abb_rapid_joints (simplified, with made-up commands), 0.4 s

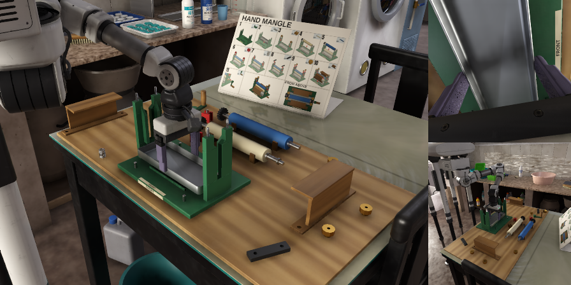R joints -66 101 108 139 96 71 17, 549 -2 65, 0 0 -100, -100 0 0, 89. Torso joints 655. Base. Camera 9 -705 609, 59 64 -49, 73 -68 0
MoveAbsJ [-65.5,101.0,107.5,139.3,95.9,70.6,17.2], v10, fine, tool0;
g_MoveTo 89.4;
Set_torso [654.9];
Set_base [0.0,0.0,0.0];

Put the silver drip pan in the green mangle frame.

MoveAbsJ [-64.9,100.6,108.0,138.2,96.1,70.4,17.6], v20, fine, tool0;
g_MoveTo 79.4;
Set_base [-0.2,-0.1,0.0];
